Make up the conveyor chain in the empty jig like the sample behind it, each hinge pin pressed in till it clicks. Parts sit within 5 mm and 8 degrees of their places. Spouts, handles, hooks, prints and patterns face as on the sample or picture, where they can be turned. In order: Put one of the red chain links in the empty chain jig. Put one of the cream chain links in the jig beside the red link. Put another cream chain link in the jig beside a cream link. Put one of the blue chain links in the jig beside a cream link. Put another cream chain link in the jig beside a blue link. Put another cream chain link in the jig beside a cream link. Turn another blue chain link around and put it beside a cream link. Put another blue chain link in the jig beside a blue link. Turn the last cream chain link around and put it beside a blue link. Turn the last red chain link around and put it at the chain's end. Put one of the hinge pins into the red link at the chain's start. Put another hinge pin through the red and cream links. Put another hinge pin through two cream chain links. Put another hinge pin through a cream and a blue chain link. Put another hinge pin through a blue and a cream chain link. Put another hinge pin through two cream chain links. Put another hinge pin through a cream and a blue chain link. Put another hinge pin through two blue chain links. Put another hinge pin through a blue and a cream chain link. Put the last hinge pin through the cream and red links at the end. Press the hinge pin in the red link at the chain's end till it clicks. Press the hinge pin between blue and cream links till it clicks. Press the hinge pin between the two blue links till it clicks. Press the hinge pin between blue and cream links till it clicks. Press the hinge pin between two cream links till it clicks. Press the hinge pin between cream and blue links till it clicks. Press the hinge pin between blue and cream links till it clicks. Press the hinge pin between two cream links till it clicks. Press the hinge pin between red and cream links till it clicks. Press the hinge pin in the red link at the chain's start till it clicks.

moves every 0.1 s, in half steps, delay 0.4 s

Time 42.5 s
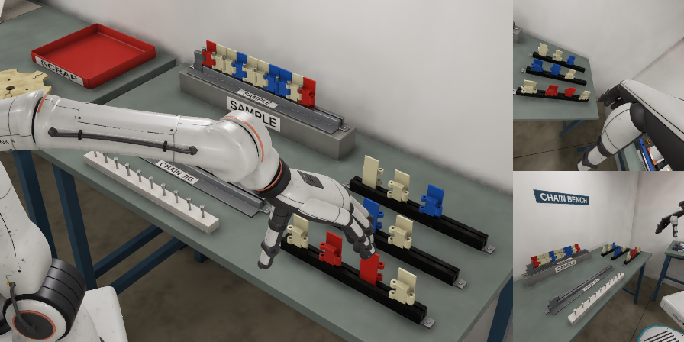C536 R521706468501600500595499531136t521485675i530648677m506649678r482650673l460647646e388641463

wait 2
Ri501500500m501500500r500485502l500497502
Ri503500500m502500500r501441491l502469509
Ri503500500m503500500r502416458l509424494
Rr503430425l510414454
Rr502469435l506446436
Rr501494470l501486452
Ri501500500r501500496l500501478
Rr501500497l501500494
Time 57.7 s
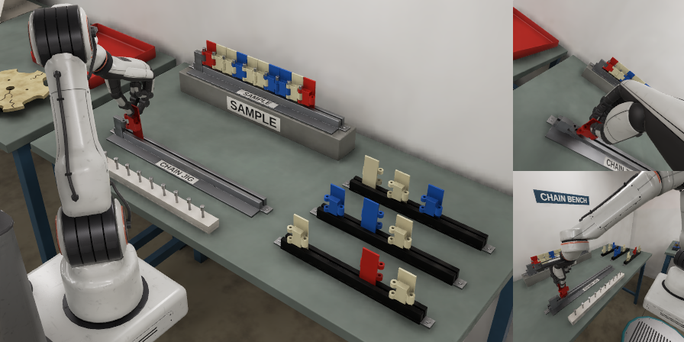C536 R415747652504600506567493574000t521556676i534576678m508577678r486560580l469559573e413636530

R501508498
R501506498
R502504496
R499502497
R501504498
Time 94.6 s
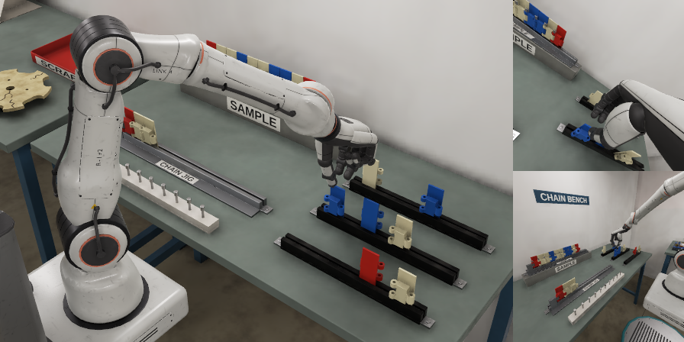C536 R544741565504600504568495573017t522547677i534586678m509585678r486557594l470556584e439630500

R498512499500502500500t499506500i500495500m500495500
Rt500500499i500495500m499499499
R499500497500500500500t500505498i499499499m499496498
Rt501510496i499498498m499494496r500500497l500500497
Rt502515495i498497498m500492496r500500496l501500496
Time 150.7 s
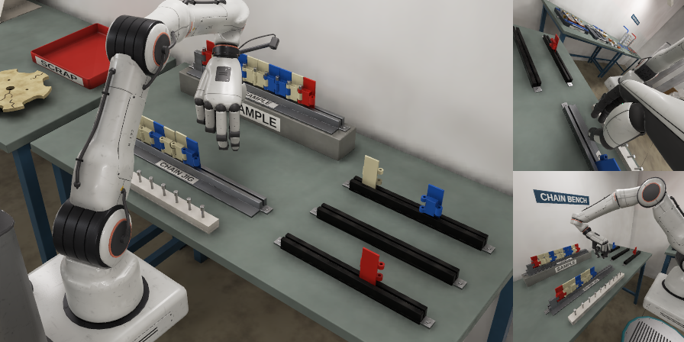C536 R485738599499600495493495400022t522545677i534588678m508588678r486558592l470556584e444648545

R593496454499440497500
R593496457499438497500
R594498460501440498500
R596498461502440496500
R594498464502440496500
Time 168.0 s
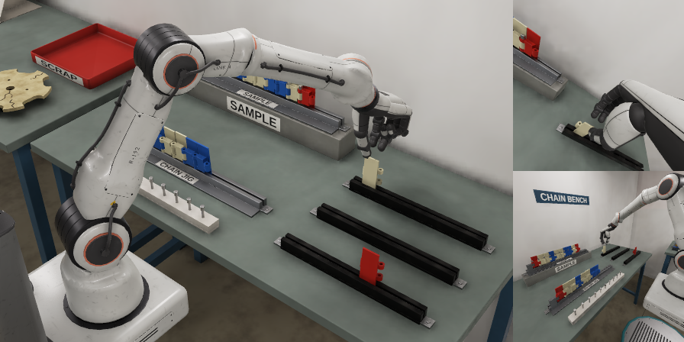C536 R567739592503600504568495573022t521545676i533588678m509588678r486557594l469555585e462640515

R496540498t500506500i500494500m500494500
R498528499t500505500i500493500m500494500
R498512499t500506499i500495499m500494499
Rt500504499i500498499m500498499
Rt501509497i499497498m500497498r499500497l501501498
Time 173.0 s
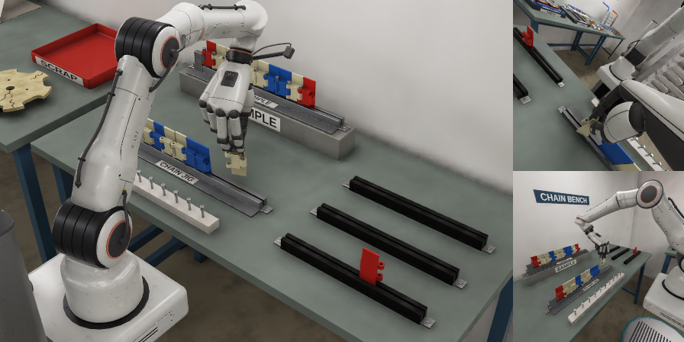C536 R484741599501600497456498410000t521555677i534575678m509576678r485561579l469560572e448649545

R495504497501504503500
R498502499
hold
hold
hold
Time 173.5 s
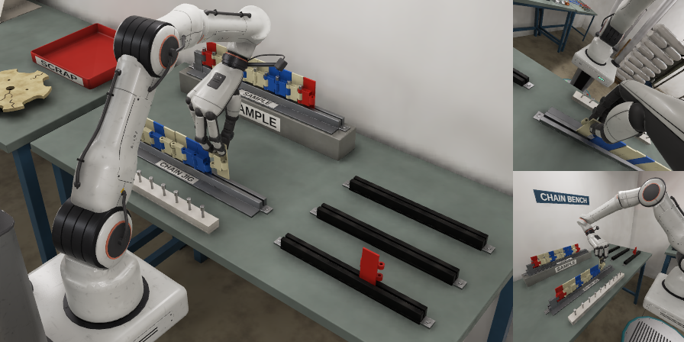C536 R476743600499600498432498426000t521555677i534575678m509576678r485561579l469560572e448648542

hold
hold
R502498496
hold
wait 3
R504502497
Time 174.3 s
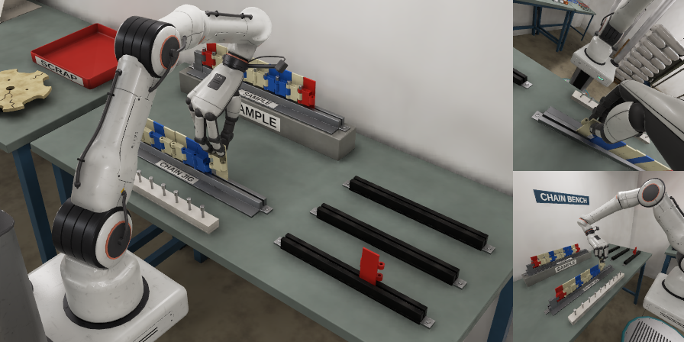C536 R475743600499600498432498427000t521555677i534575678m509576678r485561579l469560572e448648543

R505504498502500501500
R504506500
R503506499
R501508498
R499510497
R499510497
R499508497
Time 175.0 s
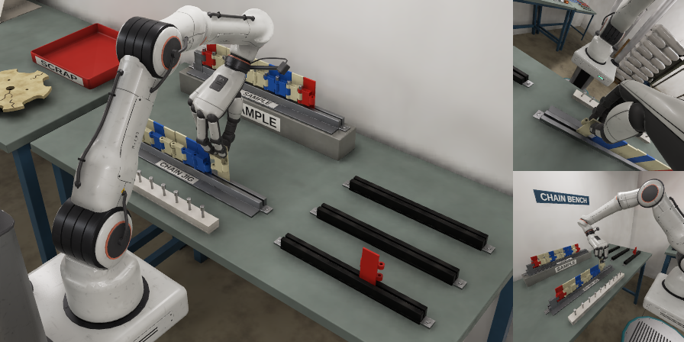C536 R476744600498600499432498427000t521555677i534575678m509576678r485561579l469560572e449649543

R499508497t503513496
R499510497
R499510497
R499508497
R501506498
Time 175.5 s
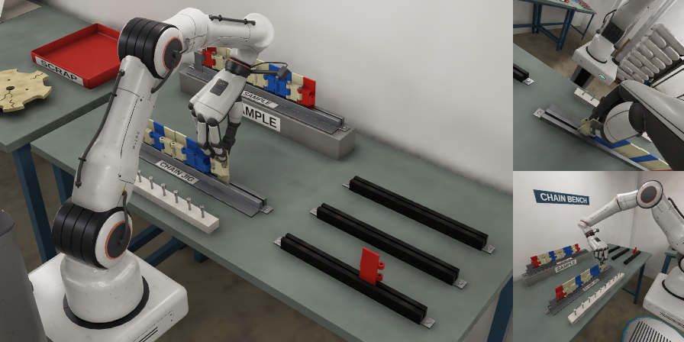C536 R476747600498600499432498427000t521555677i534575678m509576678r485561579l469560572e450649544

R501504498
R500504496
R500502496
R499498497
hold
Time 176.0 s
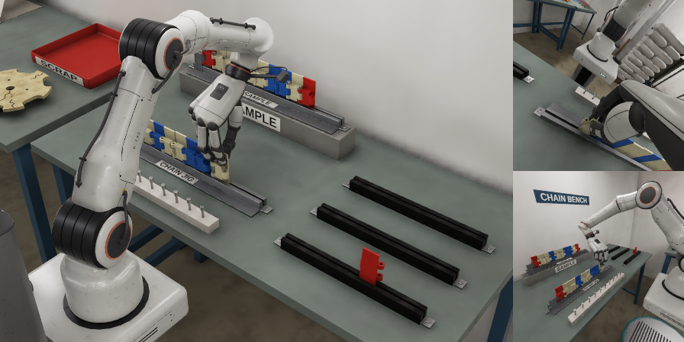C536 R476750600498600499432498427000t522555677i534575678m509576678r485561579l469560572e450650545

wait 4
R497496501
R493496505
R486496509
R485498510
R486498509
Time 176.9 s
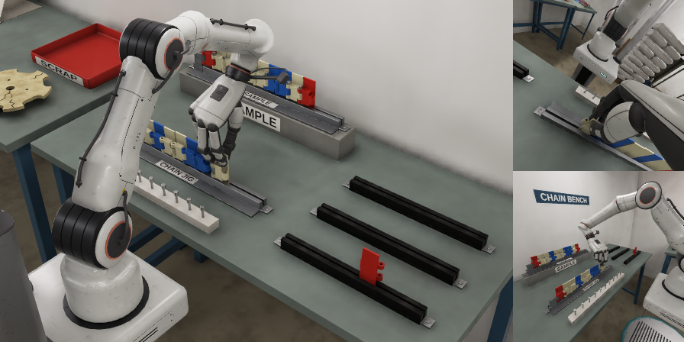C536 R476751600498600499432498427000t522555677i534575678m509576678r485561579l469560572e450650545

R490498506
R495496502
hold
hold
hold
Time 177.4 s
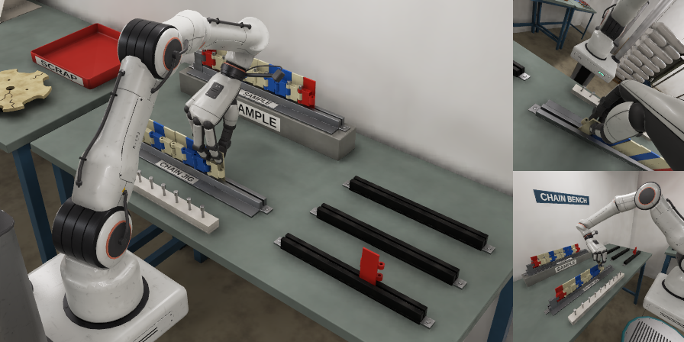C536 R473751603498600498432498427000t522555677i534575678m509576678r485561579l469560572e449651546

R499498497t502512496i498494498
Rt501506498i499497499m500497498
Rt500499500i500501500m500501500
Rt500499500
R498492495t500499500i500502500m500502500
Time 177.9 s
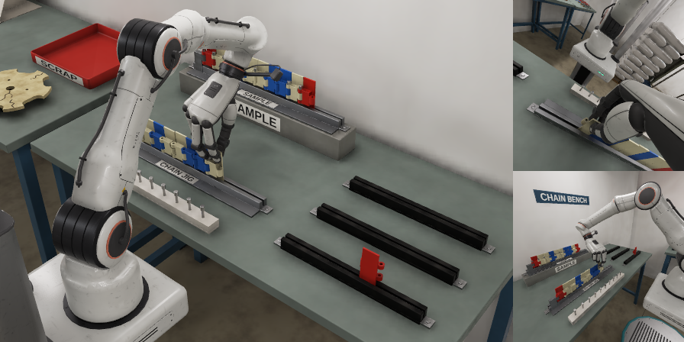C536 R472750603498600499432498427000t522555677i534575678m509576678r485561579l469560572e449651546

R500484496t500498500i500502500m500502500
R503472495t500496500i500504500m500504500
R507462490t500491500i500510500m500509500r501497504l501497504
R518458475t500493500m500509500r501495506l500498504
R532462462i500507500r500499507l500498506
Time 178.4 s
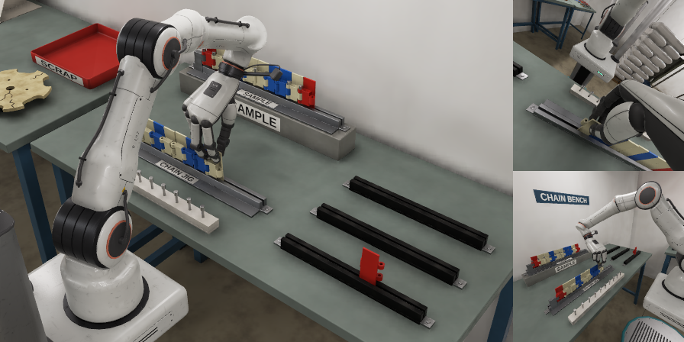C536 R472749603498600499432498427004t522553677i534577678m509578678r485561579l469560572e448651546

R548472444r500499505
R559484429l502497505
R566492420497500501500r500500503l501499505
R571496418r500500503l501499504
R571498418r500500503
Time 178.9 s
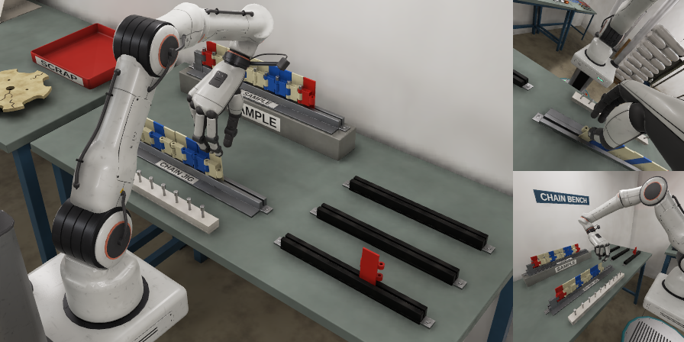C536 R477740598498600499432498427022t521545677i534588678m509588678r486558586l469557578e448647541

R571498415r500500503l501500502
R571498415r500500503
R572498416496500500500
R571498418
R571498418
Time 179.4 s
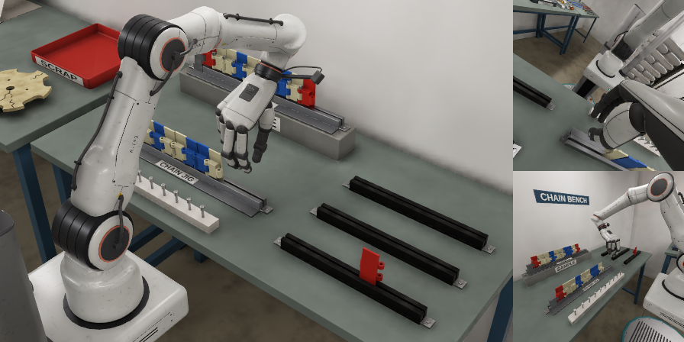C536 R496738577497600499432498427023t521544677i534588678m509588678r486557591l470555583e453643531

R570498417
R570498417
R571498418
R571498418
R571498418
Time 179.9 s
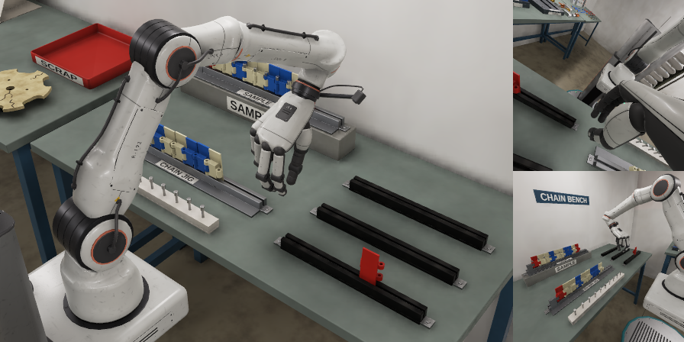C536 R515738555497600498432496427023t522544677i534588678m509588678r486557594l470556585e459642524

R570498417
R569498419498500499500
R569498419
R566500424
R558502434496500498500
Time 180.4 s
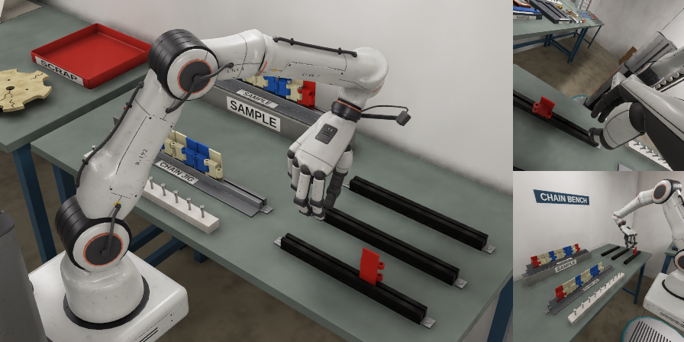C536 R535737533497600498432496427023t522544677i534588678m509588678r486557594l470556585e467644517

R544504449
R528504465
R514504483
R504504493
hold
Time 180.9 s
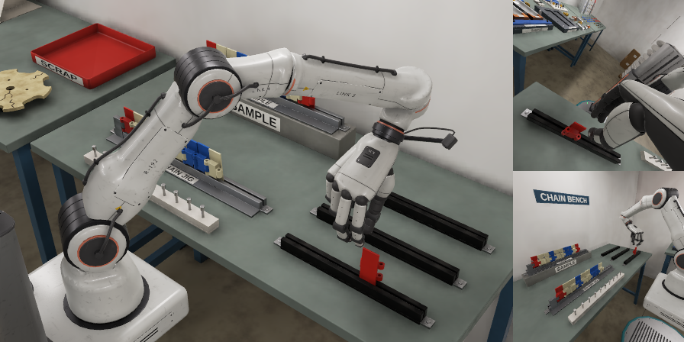C536 R552738513496600497431495427023t522544677i534588678m509588678r486557594l470556585e477650512

hold
hold
hold
hold
R497498501
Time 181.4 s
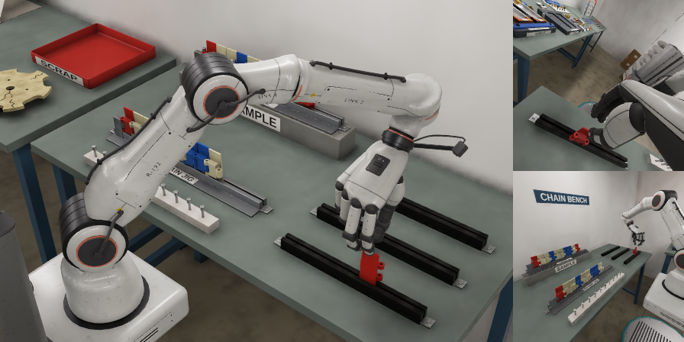C536 R555739509497600497432495427023t522544677i534588678m509588678r486557594l470556585e480652510

hold
R496498500
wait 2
R501510503500498500500t500504500i500497500m500496500
R504524505t500506500i500494500m500494500
R504538505t500506500m500494500
R503544504t500506500i500494500m500494500
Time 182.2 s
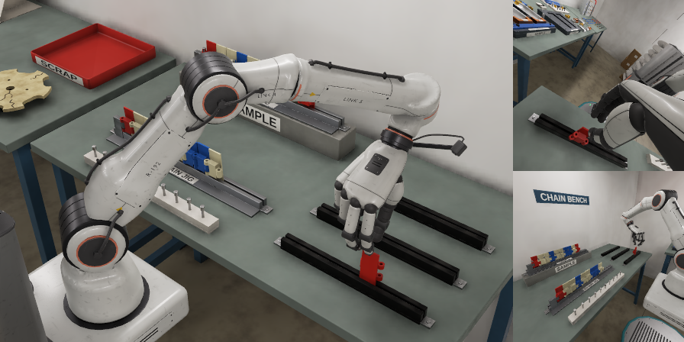C536 R555739510497600496432495427023t522544677i534588678m509588678r486557594l470556585e480652511

R499540502t500506500i500494500m500494500
R497528501t500506500i500494500m500494500
R498512499t500506499i500494499m500494499
Rt500503498i499498499m500498498
Rt500508497i499498498m500496497r500500498l500500498
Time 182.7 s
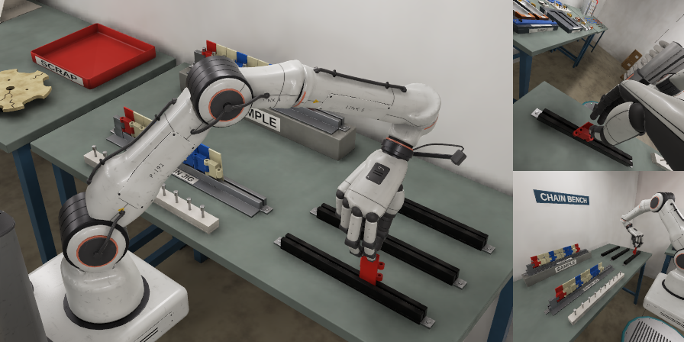C536 R556747511496600496432495427010t522551677i534582678m509582679r486557594l470556585e482655512

Rt501512496i498496498m499495497r500500496l500500496
Rt501513496i499495498m499494497r500500496l501500496
Rr500500496l501501496
Rr500500496l501501496
Rr500500496
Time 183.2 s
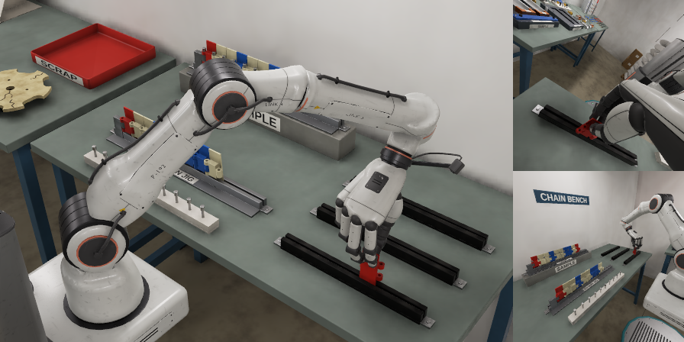C536 R556751511497600496432495427001t521555677i534577678m509577678r486557593l470556584e483656512

R496496498r500501496l500501497
R496490498r499501496l500501497
R498482499
R497470501r499501496l500501497
R496462503500498500500
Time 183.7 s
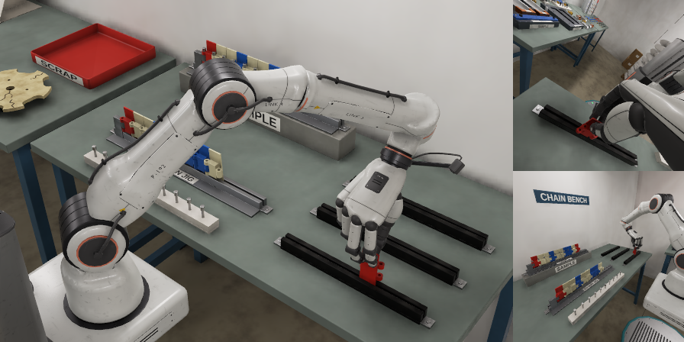C536 R556751511497600496432495427000t521556676i534577677m508577678r486557586l470557578e483656512

R492456507500490500500
R483460516500482500500r500502499l500501499
R470470530500468500500
R459482542500456500500
R453492550500446500500r500502499
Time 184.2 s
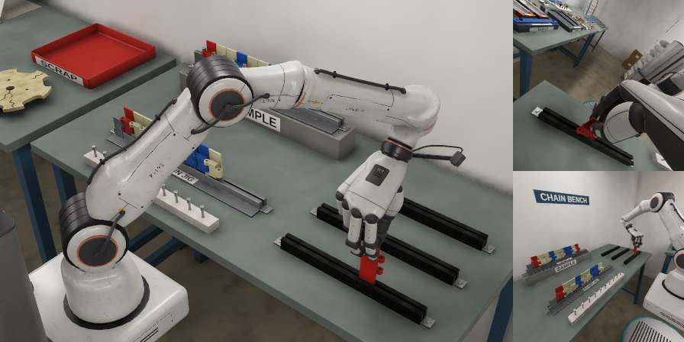C536 R556745511497600496433495426000t521556676i534577677m508577678r486558581l469558573e482654512

R448496554498440499500
R446498557497438501500
R445500559499438502500
R446500557500438500500
R447498556500438500500
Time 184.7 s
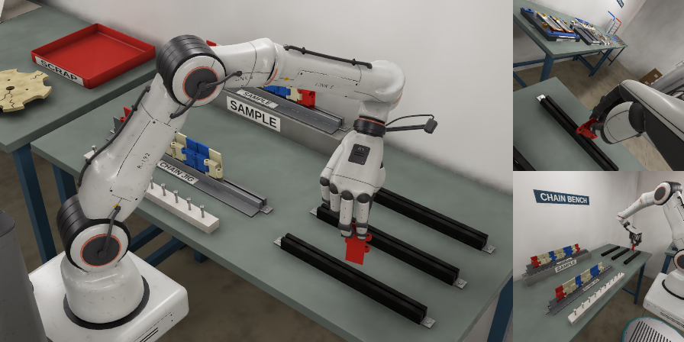C536 R548739520498600496461496408000t521556676i534577677m508577678r486560580l469559573e468644514

R447498556502440501500
R447500556502440501500
R448500554500440500500
R450498555500440500500
R450498555502438501500
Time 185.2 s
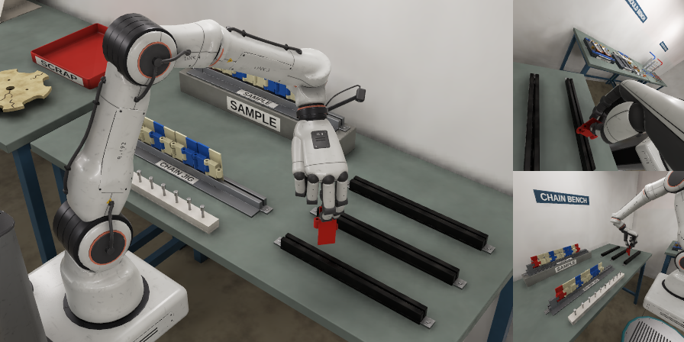C536 R534739535501600494519494402000t521556676i534577677m508577678r486561579l469559572e448634513

R450500555502438501500
R448500554502438501500
R448500554502438501500
R450498555504438500500
R450498555504438502500
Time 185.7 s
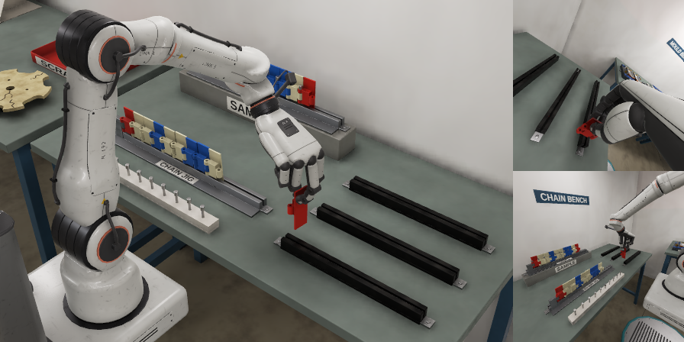C536 R521740551505600495570493429000t521556676i534577677m508577678r486561579l469559572e432629505

R450500555502440501500
R450500555502438501500
R453500554504438502500
R453498554504440502500
R453498554504438502500
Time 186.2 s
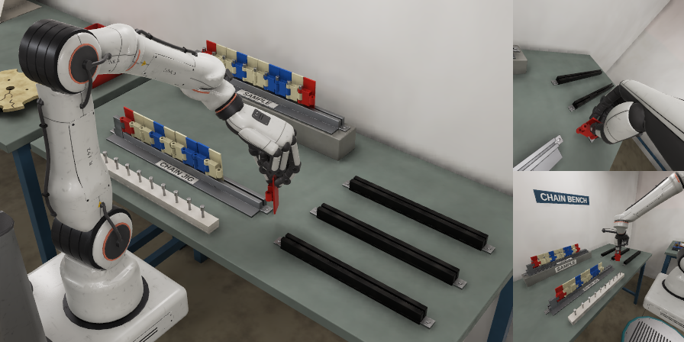C536 R507740567507600498598493480000t521556676i534577677m508577678r486561579l469559572e422628493

R452498556504438502500
R457502550504444502500
R462502545504450502500
R475504534504462502500
R485504524504474502500
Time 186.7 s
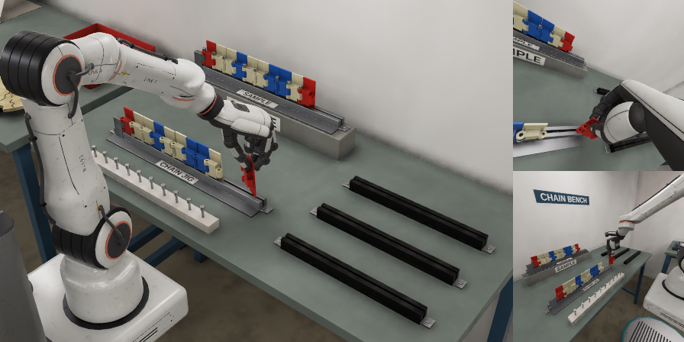C536 R493741582507600501592493538000t521556676i534577677m508577678r486561579l469559572e417628485

R493506512504488502500
R498504504504496502500
hold
R504500497
hold
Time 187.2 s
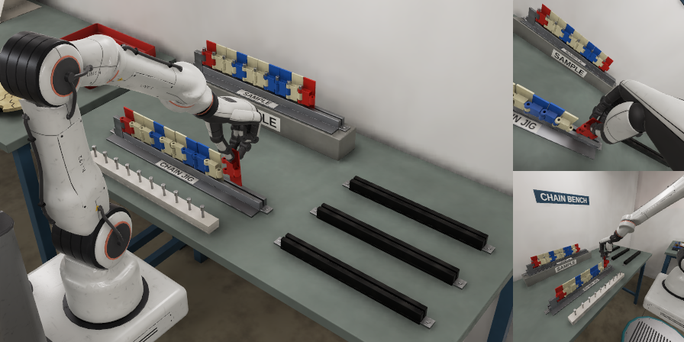C536 R483742593506600504569493572000t521556676i534577677m508577678r486561579l469559572e417628485

hold
hold
hold
hold
R503500499
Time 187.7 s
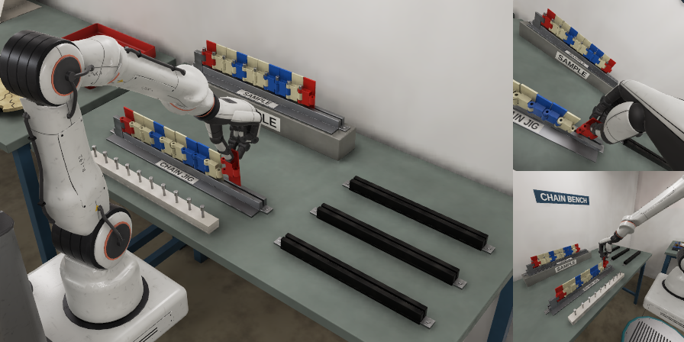C536 R483743594505600506568492573000t521556676i534577677m508577678r486561579l469559572e417628486

hold
R501498498
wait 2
R501502498499498502500
R503504499
R502506501499498502500
R500508500499498502500
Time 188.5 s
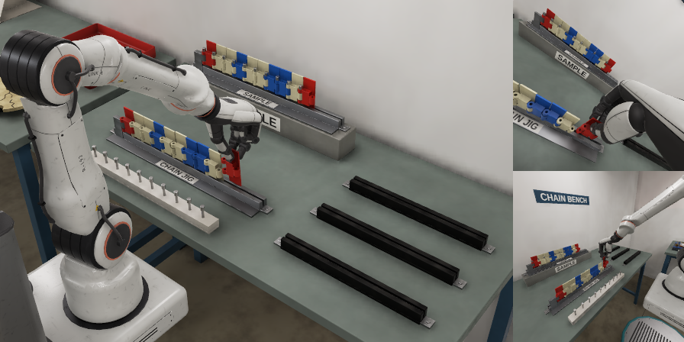C536 R483743594505600506568492573000t521556676i534577677m508577678r486561579l469559572e417628486

R501508498
R501510498500498500500
R501510498
R501510498
R498508499
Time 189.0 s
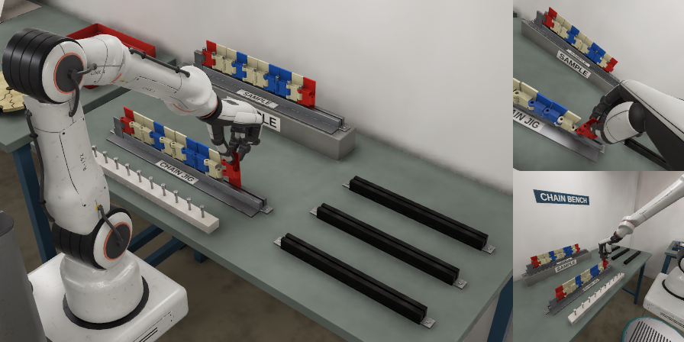C536 R484745594504600505567494574000t521556676i534577677m508577678r486561579l469559572e418628487

R498510499
R501510498
R501510498
R501508498
R499506497
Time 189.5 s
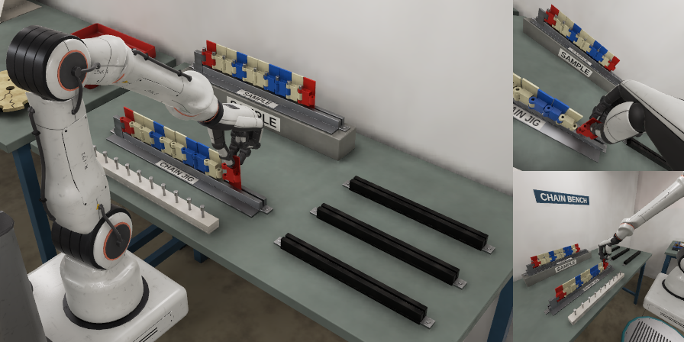C536 R484748594504600505566494575000t521556676i534577677m508577678r486561579l469559572e419628489

R501504498
R500504500
R500504500
R501498498
hold
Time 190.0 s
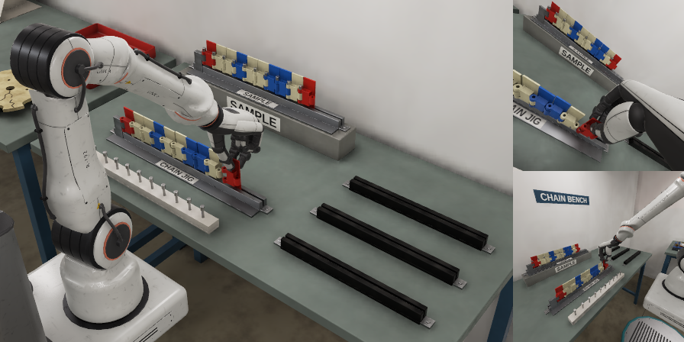C536 R484750594504600505566494575000t521556676i534577677m508577678r486561579l469559572e420628491

hold
hold
hold
hold
R497498501
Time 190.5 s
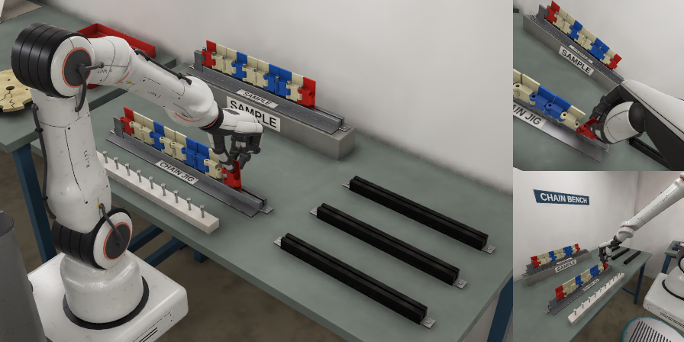C536 R484751594504600505566494575000t521556676i534577677m508577678r486561579l469559572e421628491

R494496503
R489496508
R488498509
R488500509
R489500508
R490498506
R493498505
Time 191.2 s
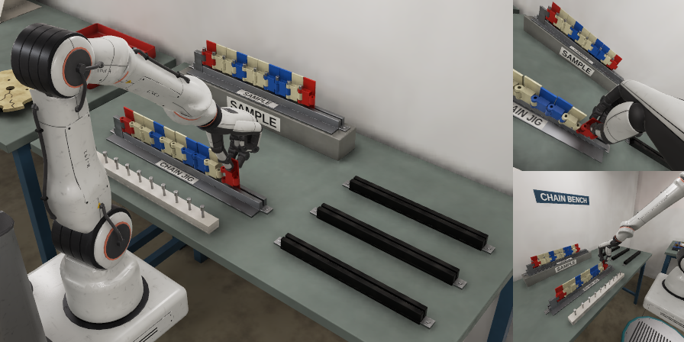C536 R482750595504600505566494575000t521556676i534577677m508577678r486561579l469559572e420628491

R496500503
R498500499
hold
hold
Rt501509497i499496499m500496498
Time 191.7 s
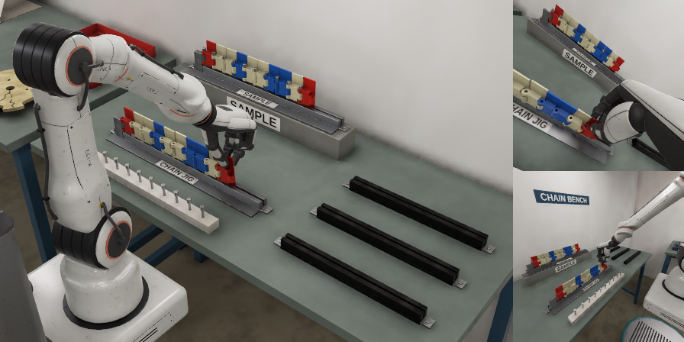C536 R480750597504600505566494575000t521556676i534577677m508577678r486561579l469559572e421628492

R499500497t500503499i500499499m500499499
Rt500499500i500501500m500501500
R499498497t500499500m500501500
R499490497t500498500i500502500m500502500
R501480498t500498500i500503500m500502500
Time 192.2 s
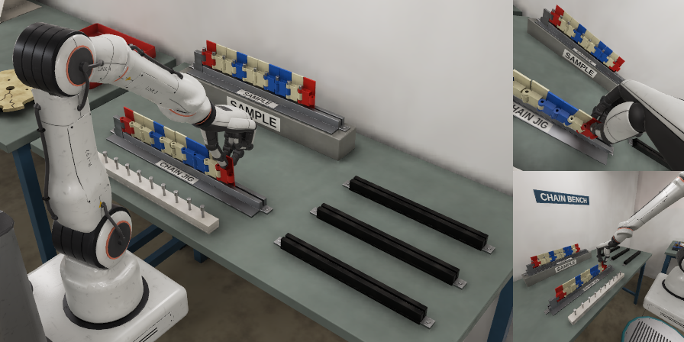C536 R479750597504600505566494575000t521556676i534577678m509577678r486561579l469559572e421628492

R502468501t500494500i500506500m500506500r500499502l500499502
R502462501t500492500i500508500m500508500l500500504
R500466500r500497508l500499505
R500476500r500498505l501497508
R500488500r500496506
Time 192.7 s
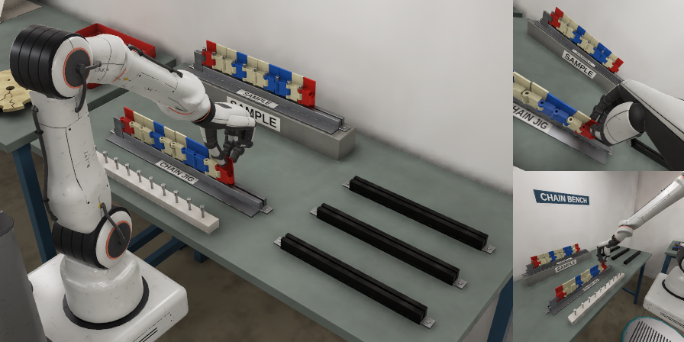C536 R479748597504600505566494575006t521553677i534580677m509580678r486561579l469559572e420628490

Ri500501500m500501500r500497505l501499503
Rt500499500l501500503
R501500498r500500503
Rr500501502
Rt500493502i499509503m500495497r500501502
